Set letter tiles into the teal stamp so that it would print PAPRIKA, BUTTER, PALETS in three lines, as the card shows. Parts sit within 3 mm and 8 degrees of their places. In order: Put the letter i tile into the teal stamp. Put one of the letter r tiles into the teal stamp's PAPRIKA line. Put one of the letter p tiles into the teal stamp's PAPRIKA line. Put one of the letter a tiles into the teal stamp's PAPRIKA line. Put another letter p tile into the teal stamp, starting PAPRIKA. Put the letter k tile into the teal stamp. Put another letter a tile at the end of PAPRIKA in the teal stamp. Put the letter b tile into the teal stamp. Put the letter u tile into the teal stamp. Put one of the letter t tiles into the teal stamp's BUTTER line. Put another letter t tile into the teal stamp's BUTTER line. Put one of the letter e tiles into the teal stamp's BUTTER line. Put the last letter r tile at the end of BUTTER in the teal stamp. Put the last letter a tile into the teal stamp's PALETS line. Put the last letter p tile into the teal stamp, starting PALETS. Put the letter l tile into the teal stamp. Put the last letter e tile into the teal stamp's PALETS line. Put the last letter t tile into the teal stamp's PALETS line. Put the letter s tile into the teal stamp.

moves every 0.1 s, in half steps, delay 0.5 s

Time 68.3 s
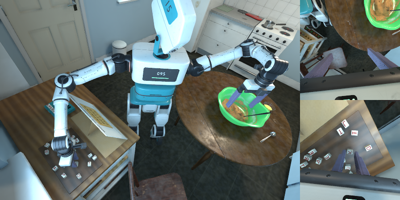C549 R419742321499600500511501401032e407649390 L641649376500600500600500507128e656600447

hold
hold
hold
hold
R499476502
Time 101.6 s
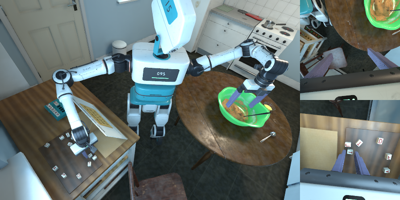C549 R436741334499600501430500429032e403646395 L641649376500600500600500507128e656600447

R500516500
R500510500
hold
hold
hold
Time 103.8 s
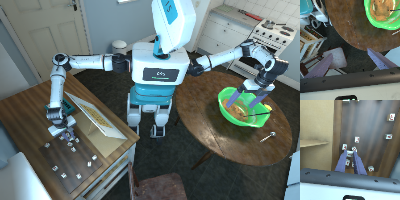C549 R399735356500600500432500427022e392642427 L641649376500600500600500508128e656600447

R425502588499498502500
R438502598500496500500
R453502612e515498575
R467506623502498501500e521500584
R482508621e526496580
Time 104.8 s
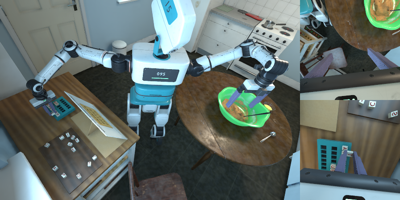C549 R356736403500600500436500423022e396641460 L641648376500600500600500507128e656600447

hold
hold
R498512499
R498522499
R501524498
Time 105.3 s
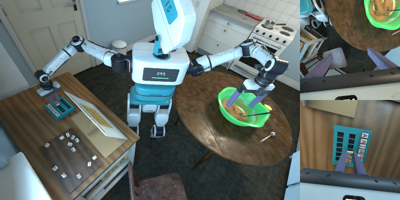C549 R355738423500600501438500422022e402639472 L641648376500600500600500508128e656600447

R501520498
R500516500499500502500
R500514500
hold
hold
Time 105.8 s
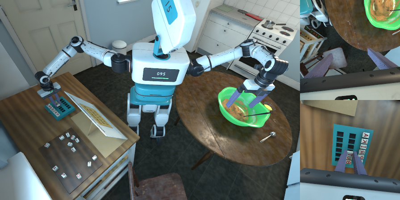C549 R355741423500600501438501422022e401640471 L641649376500600500600500507128e656600447

hold
R500500500
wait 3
R500502500500500500510
hold
hold
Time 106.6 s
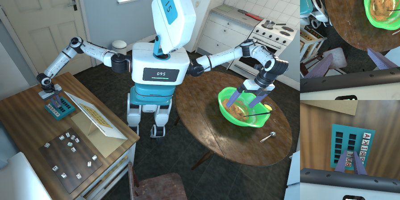C549 R355744423499600501438500422022e401641470 L641649376500600500600500507128e656600447

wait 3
R500492500
R500478500
R499470490
R499474467
R500480434
R505486397e473506437
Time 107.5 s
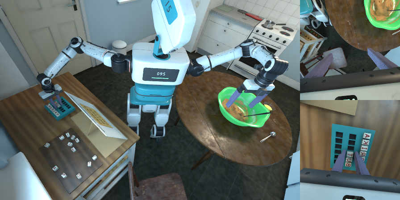C549 R355744423499600501438500422032e401641470 L641649376500600500600500507128e656600447

R512490374e468514415
R520494372e475512412
R531498381500496500500e483508417
R545498392500486500500e488506427
R558498402497478501500
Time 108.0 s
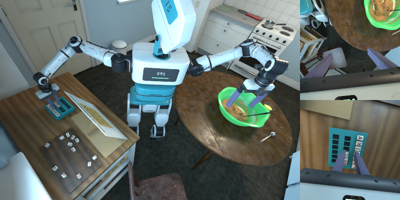C549 R355738415499600501438500422032e399639467 L641649376500600500600500508128e656600447

R569500411497474501500
R575500419500472500500
R584500425500470500500
R591502432500470500500
R595500434500472500500
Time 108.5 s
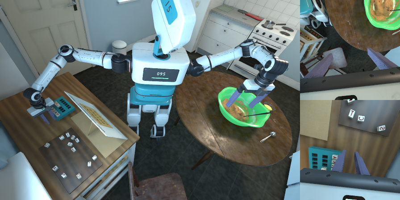C549 R362736382500600501441501419032e393642444 L641648376500600500600500507128e656600447

R596500435498472499500
R600500437498470499500
R600500437500470500500
R600500437500470500500e520498421
R596502435501472498500e530496417
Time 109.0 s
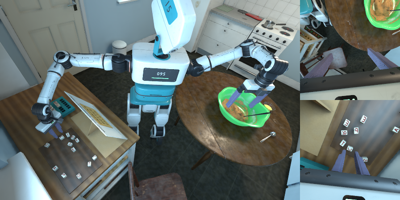C549 R384737359499600501465500406032e392643429 L641649376500600500600500507128e656600447

R593504433498472499500e535504420
R588512437500472500500
R580514439500474500500
R565514448498478499500
R544514463498486499500
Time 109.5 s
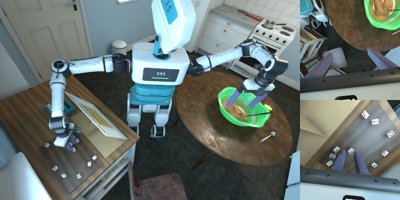C549 R411737341499600501493500400032e396644410 L641648376500600500600500507128e656600447

R523510479498492499500
R510506492
hold
hold
hold
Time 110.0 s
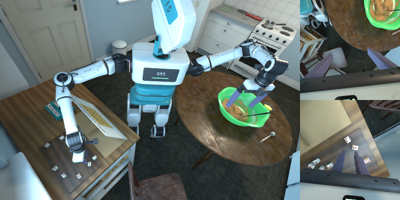C549 R434740324499600501518501402032e407646389 L641649375500600500600500508128e656600447

R498514499
R498528499
R500528500
R500522500500500500478
R500512500
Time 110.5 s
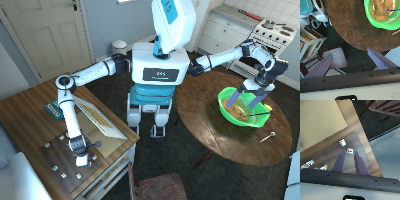C549 R437741321499600500522500402032e410647386 L641649376500600500600500507128e656600447

R500506500
hold
hold
hold
hold
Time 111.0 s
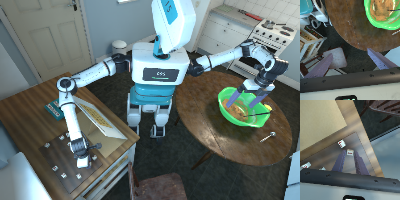C549 R437747321499600500521500402032e411649385 L641649376500600500600500507128e656600447

hold
R500476500
R498454503500504500500
R487452513500518500500
R472462530500536500500
R454474552500564500500
R437482572501588498500
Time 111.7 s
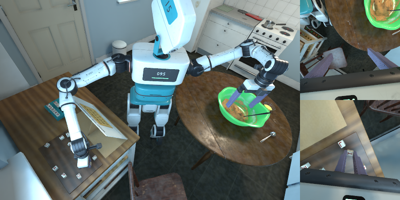C549 R437747321499600500521500402022e411650385 L641649376500600500600500507128e656600447

R427490580501598498500
R427496580503600499500
R427500580503600499500
R426500579502600501500
R426500579500600500500
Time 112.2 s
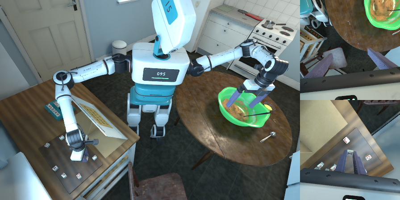C549 R431737328499600499492499400022e404645394 L641649375500600500600500507128e656600447

R427500577500600500500
R427500577500600500500e493496585
R427500577500600500500e498500583 Le500504500
R427500580503600499500e504498578
R429500581503600499500e507494572
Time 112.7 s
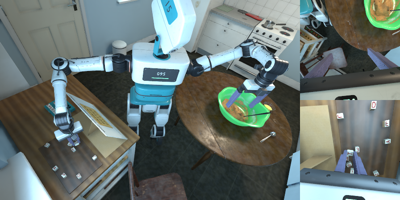C549 R411735350500600501414500449022e394643419 L641649376500600500600500508128e656600447

R431502582502600501500e510496572
R433502583502600501500e512496568
R436500585500598500500e516496566
R437502588500598500500e518498563
R440504590502600501500e519500556
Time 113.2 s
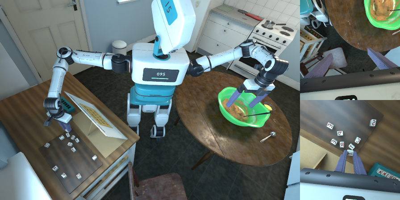C549 R390735372501600500409501542022e392642443 L641648376500600500600500508128e656601447

R445506590502598501500e521500553
R450508585502590501500e519498545
R459508574502578501500e517500534
R472508553502556501500
R482508533500534500500
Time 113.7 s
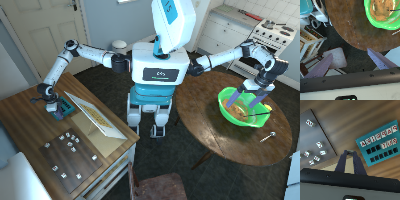C549 R372735396501600500482501598022e397641462 L641649376500600500600500507128e656600447

R491504515500516500500
hold
R500500500
hold
R500502500
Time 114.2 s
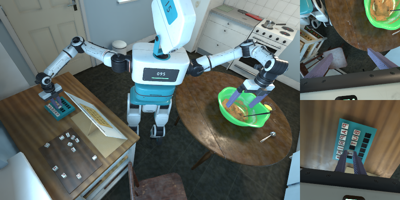C549 R360738417501600500557500582022e402641473 L641649376500600500600500508128e656601447

R500512500
R500520500
R500522500
R500520500
R500518500
R500514500
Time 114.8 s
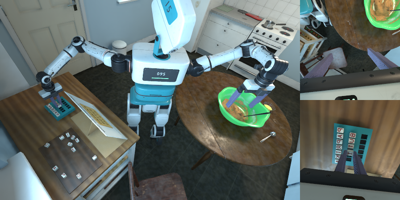C549 R359738419501600500562500578022e402641473 L641649376500600500600500507128e656601447

hold
hold
hold
R500502500500500500510
hold
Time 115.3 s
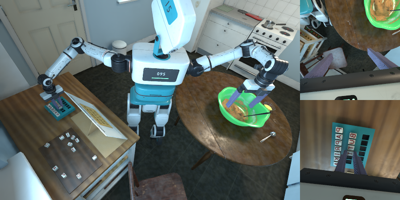C549 R359744419501600499562500578022e401643472 L641649376500600500600500507128e656601447

hold
hold
R500492500
R500476500
R506468490500494500500e503494507
R514470469500484500500e498498496
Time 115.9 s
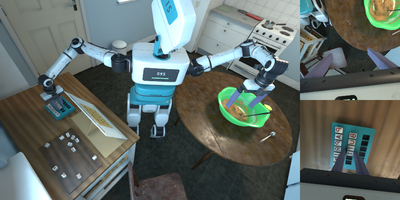C549 R359745419500600500562500578031e401643471 L641649376500600500600500507128e656601447

R526478439500468500500e487498476
R540486407500452500500e477500453
R549492389500442500500e472502436
R556496386500438500500e472504424
R560498387500438500500e476506420
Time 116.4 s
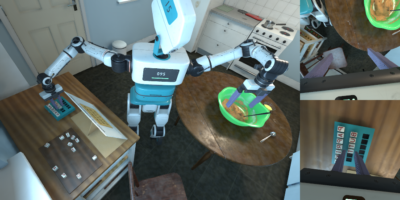C549 R360740418500600499559500580032e402642472 L641648376500600500600500507128e656601447

R564498389500438500500e480506415
R566500393500438500500
R570502397498438499500
R575504401498440499500
R580506401500440500500
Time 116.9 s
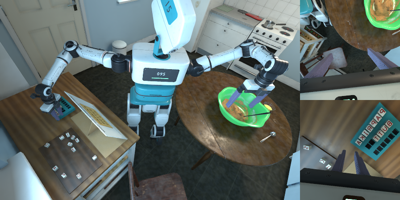C549 R372737390500600500513500599032e396642459 L641649376500600500600500508128e656601447

R576510406500442500500
R572514417498448499500
R558514437498458499500
R538512458498472499500
R521510478498486499500e507498474
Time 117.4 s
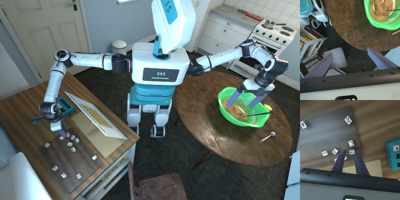C549 R392737361500600501455500589032e392643434 L641648376500600500600500507128e656601447

R508504491e503492488
Re501496498
R500500500500500500500
hold
hold
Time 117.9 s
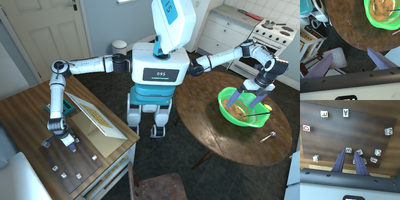C549 R407741343501600501424500565032e396645412 L641649376500600500600500507128e656601447

R500514500
R500528500
R499530502
R497522501500500500478
R500512500
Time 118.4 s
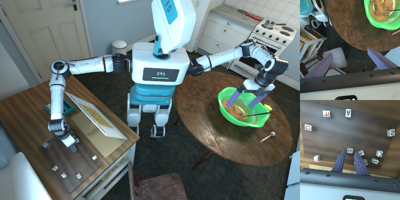C549 R407741343501600501424500564032e396644410 L641649376500600500600500508128e656600447

R500506500
R500502500
hold
hold
hold
